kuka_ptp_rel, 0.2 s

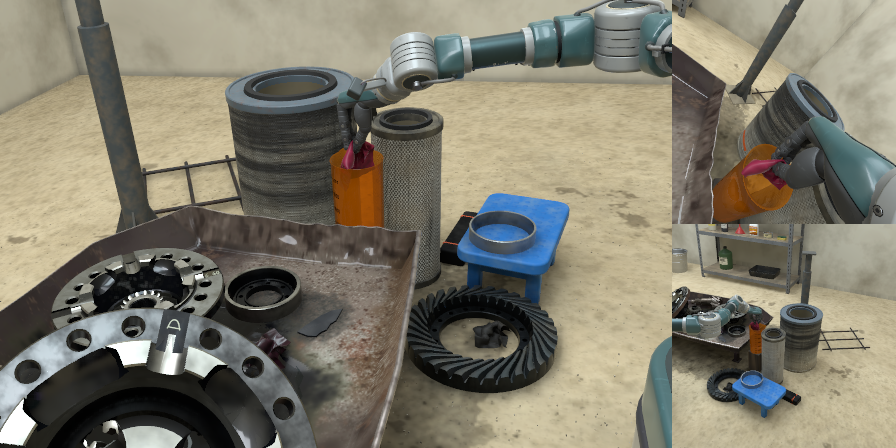R joints 85 63 -90 77 -134 57 -116, 671 -478 367, 17 -13 -98, 80 -56 21, 0, tips 16 36 124, 25 47 125, 6 46 124, -10 43 56, -22 42 50. Torso joints 81. Camera 380 626 825, 25 -84 -48, -96 -26 -6

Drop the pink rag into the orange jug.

PTP_REL {A1 -1.98, A2 -0.48, A3 -0.45, A4 -0.70, A5 -1.42, A6 -1.81, A7 1.88}
